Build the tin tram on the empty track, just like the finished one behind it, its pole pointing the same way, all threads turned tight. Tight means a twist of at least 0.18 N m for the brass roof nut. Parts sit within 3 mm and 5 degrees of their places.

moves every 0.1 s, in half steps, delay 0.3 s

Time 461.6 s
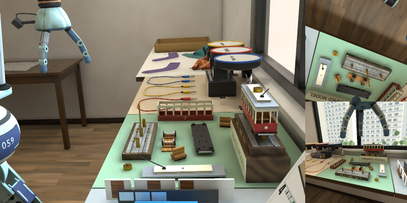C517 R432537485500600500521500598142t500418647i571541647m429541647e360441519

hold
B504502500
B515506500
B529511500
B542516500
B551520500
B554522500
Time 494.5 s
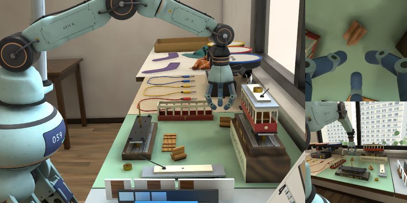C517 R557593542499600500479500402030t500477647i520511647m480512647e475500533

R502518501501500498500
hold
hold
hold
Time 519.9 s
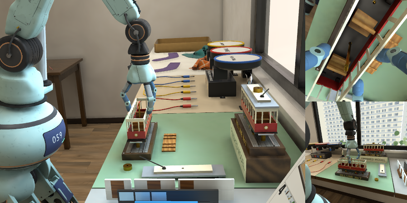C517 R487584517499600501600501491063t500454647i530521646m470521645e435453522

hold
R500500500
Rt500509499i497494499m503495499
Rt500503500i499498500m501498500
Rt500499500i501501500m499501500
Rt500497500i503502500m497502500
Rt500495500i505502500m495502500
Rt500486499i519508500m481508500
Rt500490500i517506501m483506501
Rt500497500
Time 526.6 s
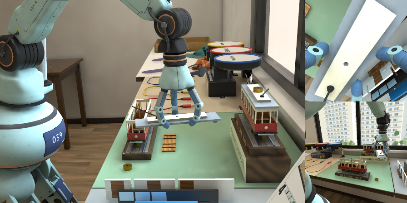C517 R513574464501600500512500401068t500451647i532521646m468521646e448468499

R457498598500428500500
R457498598500428500500i495492499m504492499
R455498598501430502500
R457498596501430502500
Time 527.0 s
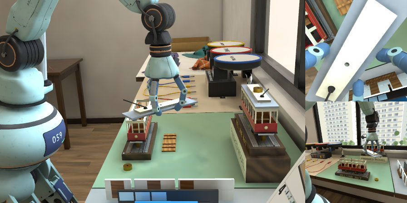C517 R504572481501600500553499415066t500452647i531522646m469522646e440459509

R461498589502436501500
R465498577502446501500i496491498m504491498
R473500561502456501500
R480502544502466501500
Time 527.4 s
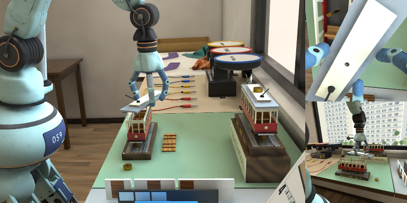C517 R494572504501600499592499460066t500451647i530522646m469522646e432452518

R488510528500480500500
R494516513500492500500
R499512504501498502500
R500504500
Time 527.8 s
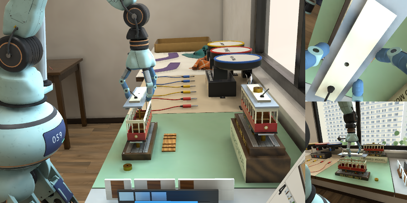C517 R488572517501600500599499489066t500451647i530521646m469521646e427449522

hold
Ri497491499m503491499
R500500500
R502508501
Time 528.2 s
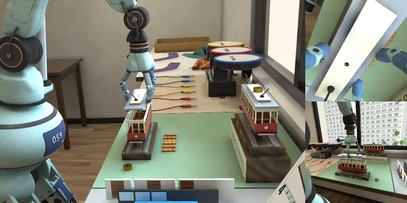C517 R487574517500600500600500491066t500451647i530521646m469521646e428449523

R502516501
R502518501501500502500
R500518500
R500520500
R500518500
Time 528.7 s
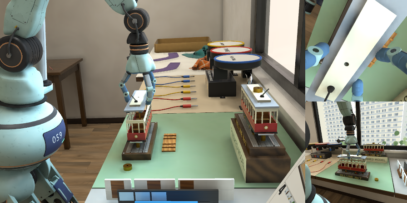C517 R488576518500600500600500491066t500451647i531521646m469521646e429450523

R500516500
R500512500i498491498
R500510500
R500508500
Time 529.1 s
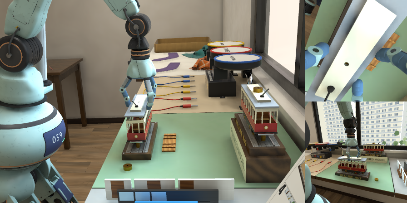C517 R488580518499600501600501491066t500451647i531521646m469521646e433452522

R500506500
hold
hold
Ri498492499m502492499
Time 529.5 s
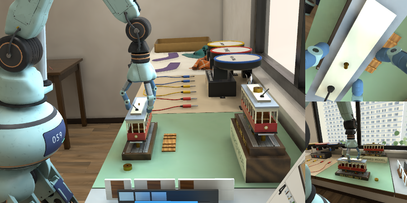C517 R488583518499600501600501491067t500451646i531520646m469521646e435453522

Rt500506501i502498501m498498501
Rt500492503i517506504m483506504
Rt500478502i527512503m473512503
Rt500470499i536519499m464519499
Rt500478498
Rt500489498
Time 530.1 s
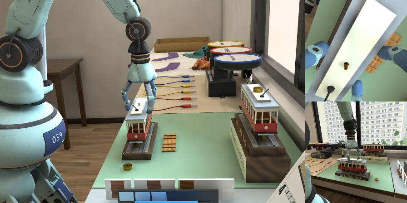C517 R488583518499600501600501491080t500447649i539523649m461523649e435453522

Rt500495499m494503498
hold
Rt500497499i501501500
hold
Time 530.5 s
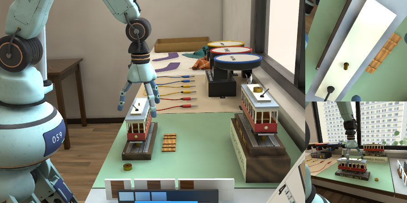C517 R488583518499600501600501491142t500421647i569540647m431540647e435453522

R500498500t500501500
R500492500t500501500
R500486500
R500478500
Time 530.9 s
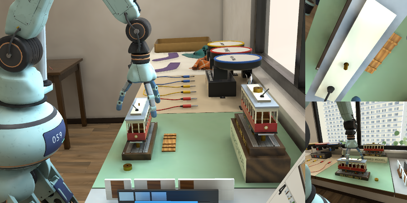C517 R488583518499600501600501491142t500417646i571541646m429541647e435453522

R500472500t500508500i493496500m508496500
R500468500t500512500i490494500m511494500
R500466500t500512500i490494500m510494500
R500462500t500509500i491495500m510495500
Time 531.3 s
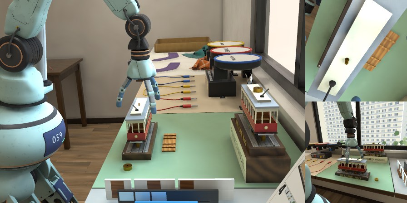C517 R488579518499600501600501491142t500418647i571541647m429540647e433452522

R500460500500498500500t500506500i491495500m510494500
R501460498t500505500i491494500m510494500
R500466494500496500500t500505500i491495500m510494500
R498476491500490500500t500506500i491495500m510494500
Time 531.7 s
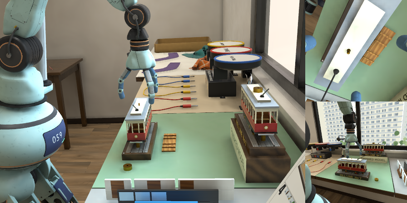C517 R488571518500600501600501491118t500433647i558534647m443533647e427449523

R497486487500486500500t500507500i490495500m510494500
R495494482500484500500t500508500i490494500m510494498
R494500478500480500500t500509500i490494497m510494493
R493506473498474499500t500509500i490494493m510494490
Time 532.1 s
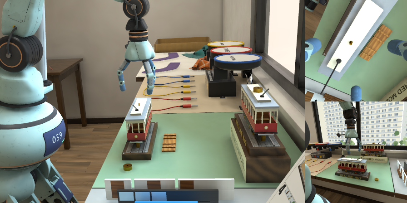C517 R487565516500600501600500497095t500440647i547527647m455526647e422447523

R492510469498470499500t500509500i490494489m511494488
R490510466500466500500t500511495i490494489m510494492
R490510462499464502500t500512491i491495492m503498495
R489512458500460500500t500512489i497498496m502499499
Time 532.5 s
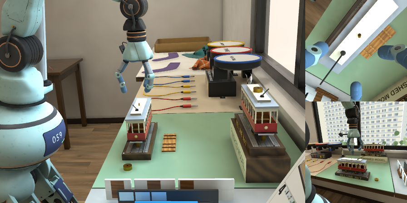C517 R486565511500600500599500514068t500450647i534520643m468518639e422447522

R489514456498456499500t500513490i498499498m502499499
R488514453498454499500t500509494m501500500
R486514453500452500500t500502502i495497498m504498498
R486514451500452500500t500494504i498499500m501499500
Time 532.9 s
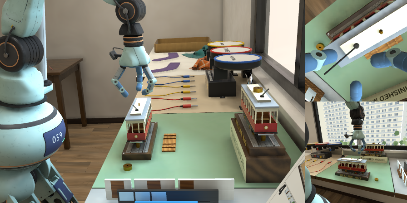C517 R484568502500600501591500541047t500465637i526515633m474515633e423447520

R486514451498454499500t500499498
R486514453498452499500t500502496
R486514453500452500500t500504496
R488514453500454500500t500503499
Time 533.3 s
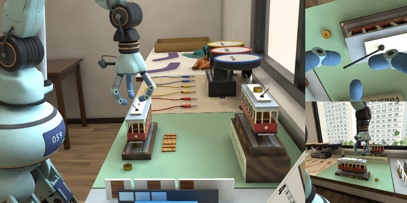C517 R481571492500600501571499570041t500468637i523513632m477513632e424448516

R490516454498456499500
R488522460498460499500t500502500
R489530464498464499500
R491536471500470500500
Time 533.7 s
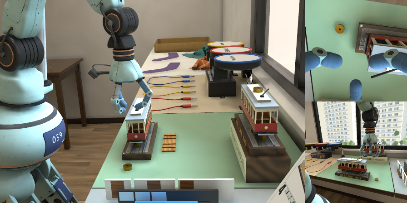C517 R479574482500600501543499590039t500472633i523514632m476513633e426450512

R492544475500476500500
R495552480498480499500
R495558486498484499500
R496560491500490500500
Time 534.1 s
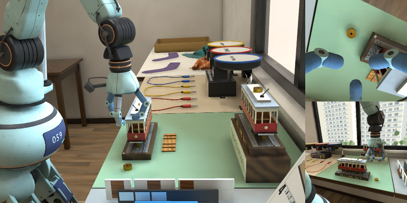C517 R477581474501600501519499598038t500473633i523514632m476513633e429453507

R497560495
R499558498500498500500
R500554500
R499546502
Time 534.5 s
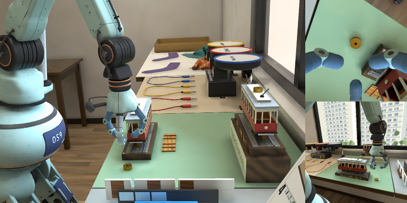C517 R476593471500600501509499600038t500473633i523514632m476513633e436459501

R499538502
R500530500
R500524500
R500516500
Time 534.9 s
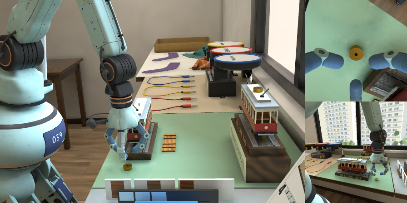C517 R476603471500600501508499600038t500473633i523514632m476513633e443465496

R500510500
hold
hold
R500500500
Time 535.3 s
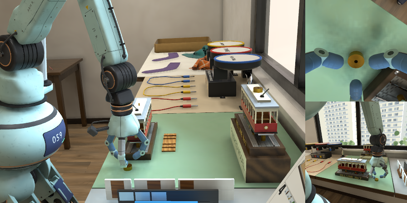C517 R476609471501600501508499600038t500473633i523514632m476513633e446469494

hold
R500504500
R502516501499500502500
R501526502i499500500m501500500
R502526501t500502499i497498499m504498499
R500520500t500505500i496498500m504498500
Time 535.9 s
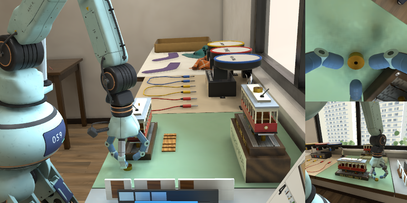C517 R476610471500600501508499600038t500473633i523514632m476513633e446469494

R500510500i496498500m504498500
Ri497498501m504498501
Rt500503500i496498500m504498500
Rt500503500i496497500m504498500
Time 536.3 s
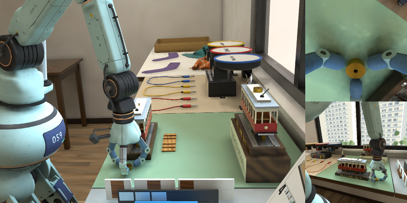C517 R476615472500600500508500600032t500476632i521512632m479512632e450473492

Rt500504500i496497500m505497500
Rt500499500i500499500m501500500
Rt500501499i497499498m503498498
Rt500503497i494497496m505497496
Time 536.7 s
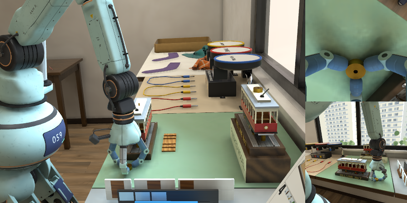C517 R476615472500600500508500600024t500480633i517510633m483510633e450473492

Rt500505497i493496495m507496495
R500496500
R500486500
R500474500
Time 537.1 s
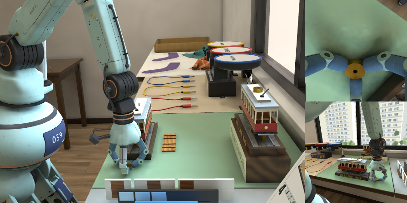C517 R476615472500600500508500600022t500480632i516509632m484509632e450473492

R500462500
R500450500i495497497
R501430498
R501408498
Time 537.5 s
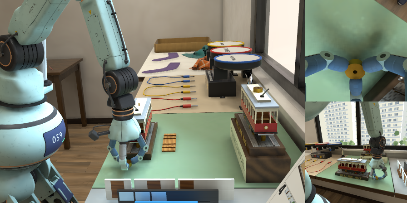C517 R476612472500600500508500600021t500480632i515509631m484509632e448471493

R500392500
R501384504500498500500
R503386511500492500500
R506396524499480502500
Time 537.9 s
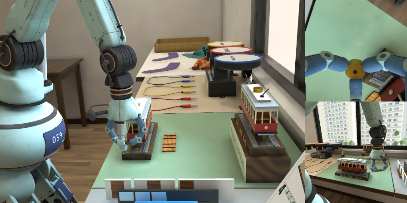C517 R476595471500600500508500600021t500480632i516509631m484509632e440462499

R509416542499466502500
R515440560502450501500
R517466581502434501500
R520484595502422501500
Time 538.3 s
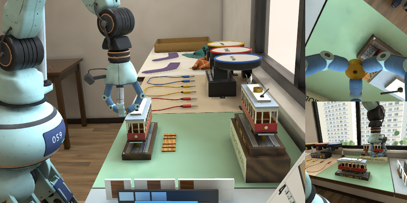C517 R477573474500600500501500600021t500480632i516509631m484509632e426450509

R520490603502416501500
R520492603502416501500
R518492594500424500500
R515498581502434501500
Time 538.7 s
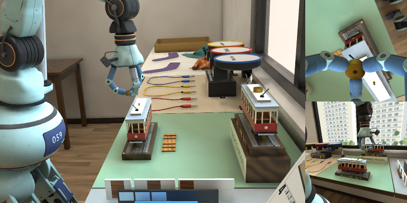C517 R480565490500600500456500590021t500480632i516509631m484509632e419446517

R512514563502448501500
R510532546502462501500
R505552526502478499500
R503562513502490499500
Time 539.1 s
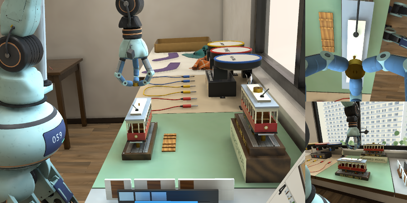C517 R483563512499600499412500547021t500480632i516509631m484509632e418445522

R501552504
R499532502
R500514500
hold
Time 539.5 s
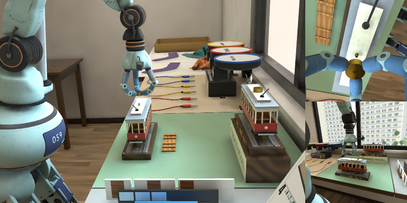C517 R484574518499600500406499534021t500480632i516509631m484509632e425448523

hold
R498506499
R496514499498498499500
R496516499
R498514499
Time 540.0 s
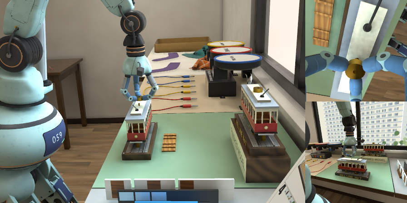C517 R484577518500600500406500534021t500480632i516509631m484509632e428450523

R498512499
R498508499
R500504500
hold
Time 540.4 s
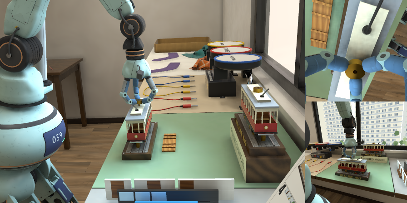C517 R484580517500600499406500533021t500480632i516509631m484509632e430450523

hold
R500502500501530498500
R500502500501562498500
R500500500500590500500
R500500500500608500500
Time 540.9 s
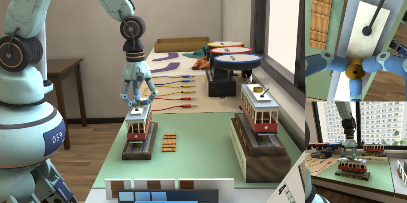C517 R484581518500600499406500533021t500480632i516509631m484509632e431451522

R501502498501616498500
R499502498501618498500m505496497
R498500499502618501500
R498500499502616501500
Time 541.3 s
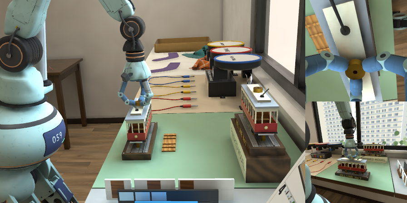C517 R484581518500600499442501582021t500480632i516509631m485509632e431451523

R499502498500620500500
R498502499500618500500
R498502499501618498500
R498502499501618498500
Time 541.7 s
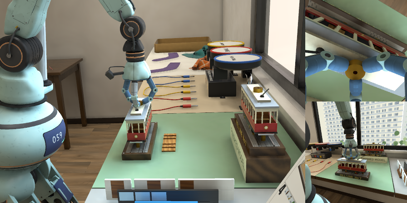C517 R484581518500600500515500599021t500480632i515509631m484509632e431451522

R498500499500618500500
R496502499502618501500
R496502499502620499500
R496502499501618498500
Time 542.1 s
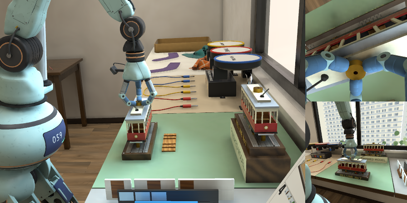C517 R484582518501600499591500542021t500481631i515509631m484509632e431451522

R498502501500616500500
R498502501500618500500
R498502501500618500500
R498502501501618498500
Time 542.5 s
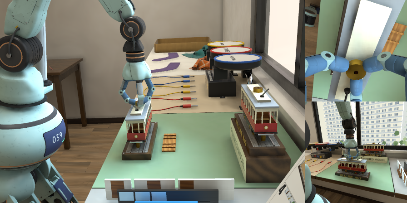C517 R484582517501600500590499457021t500481631i516509631m484509632e431451522

R498502501501620498500
R498500501500618500500
R498502501500618500500
R498502501501616498500
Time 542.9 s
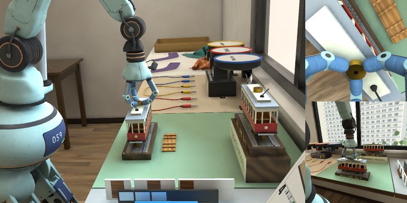C517 R484582517500600499524499403021t500481631i516509631m484509632e431451522

R499502502501618498500
R499502502500614500500
R499502502500600500500
R500502500500576500500
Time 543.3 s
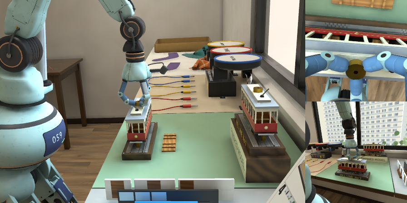C517 R484582517500600499450500413021t500481631i516509631m485509632e431451522

R500500500500544500500
hold
hold
hold
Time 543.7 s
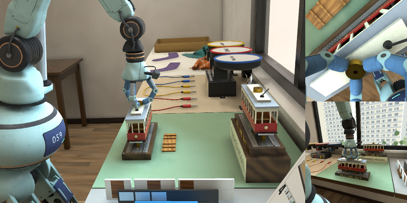C517 R484582518500600500404500473021t500480631i516509631m485509631e431451522

R500502500500498500500t500502499i497498499m503498498
R500502500500492500500t500499500i499500500m501500500
R500502500500468500500t500498500i502501500m498501500
R500500500500440500500t500496500i504502500m496502500
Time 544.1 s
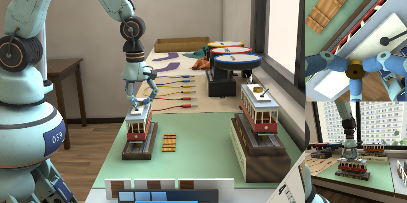C517 R484582517500600500401500485021t500480632i516509631m485509632e431451522

R500500500500412500500t500496500i504502500m496502500
R500500500500392500500m496502500
R502500501500386500500i502502500m497502500
R502498501499384502500t500499501i502501501m498502501
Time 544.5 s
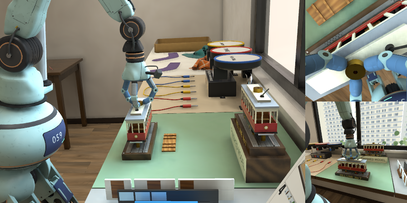C517 R484582517500600500411500454027t500477632i518510632m482510632e431451522

R500498500499382502500i502501501
R500500500500382500500m499501501
R500500500500384500500
R501500498499382502500
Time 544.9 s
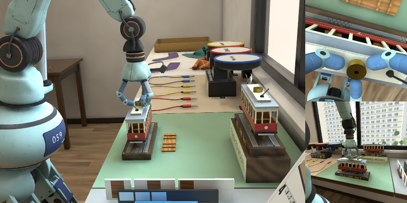C517 R484582518500600499476499403033t500475632i521512632m479512632e431451522

R501500498499382502500
R500500500501382502500
R500498500502382501500
R500498500500384500500
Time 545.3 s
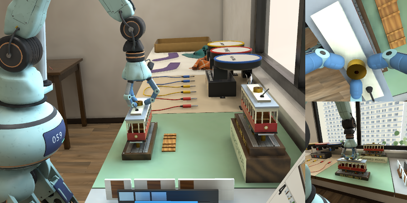C517 R484582517500600499559499419035t500474633i522512633m478513633e431451522

R500500500500382500500
R502500501499382502500
R502500501499384502500
R500500500500384500500
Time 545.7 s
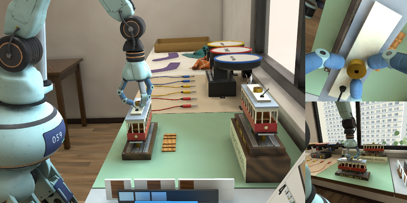C517 R484581517500600500600500494035t500474633i522512633m478513633e431451522

R498500499500382500500
R498500499500382500500
R500500500499382502500
R502500501499384502500
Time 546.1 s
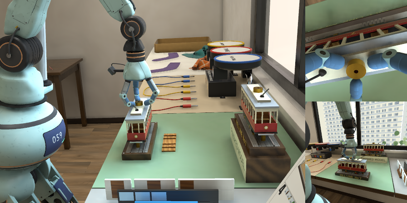C517 R484581517500600500568500573035t500474633i522512633m478513633e431451522

R499500502500384500500
R500500500500382500500t500506500i495498500m504497500
R500500500500382500500
R500500500500384500500i495498500m505497500
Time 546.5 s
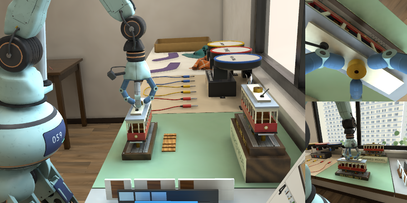C517 R484581517500600500488500599035t500474633i522512633m478513633e431451522

R500500500500402500500t500503500i495497500m505498500
R500500500500424500500t500503500i496497500m505498500
R500500500500454500500t500499499i499499499m502500499
R500500500500488500500t500501498i497497497m504498497
